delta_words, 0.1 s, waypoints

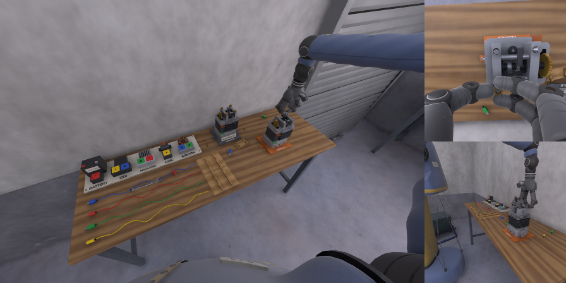R 435 589 758, 1 100 -1, -95 0 -31, 0, tips 0 -12 158, 15 7 159, -15 8 158. Base. Head -4 47. Camera 795, 0 74 67, 100 1 0

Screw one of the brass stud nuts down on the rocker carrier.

R left 3 up 1 near 2 cw 23t500504498i500498499m500500499 B500500500 E501500
